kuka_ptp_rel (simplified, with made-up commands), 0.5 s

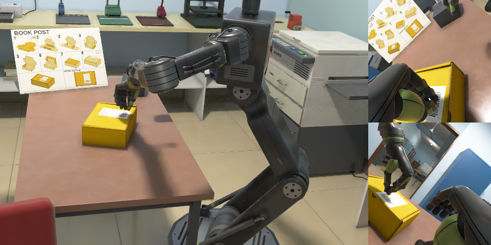R joints 48 48 -97 140 -34 -58 84, 357 -18 153, 52 38 -76, 62 45 65, 55, tips 15 12 124, 21 82 126, 4 82 125, -13 82 121, -28 84 109. L joints 76 63 -99 123 51 -37 27, 422 154 110, 11 -4 -99, -66 74 -10, 0, tips 14 -43 123, 21 -51 126, 4 -49 124, -12 -51 122, -27 -52 110. Torso joints 435. Base. Camera -146 1644 762, 21 -89 -40, -96 -26 8

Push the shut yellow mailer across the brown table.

R: PTP_REL {A1 0.28, A2 0.03, A3 0.12, A4 0.14, A5 0.48, A6 -0.03, A7 -0.12}
L: PTP_REL {A1 -17.69, A2 -0.03, A3 4.59, A4 15.34, A5 -45.83, A6 -21.27, A7 34.27}
L: SET_thumb({thumb_x -1.1, thumb_y 6.9, thumb_z 2.9})
L: SET_index({index_x 0.2, index_y -3.7, index_z 1.8})
L: SET_middle({middle_x 0.3, middle_y -1.9, middle_z 0.8})
SET_torso({t1 -1.8})
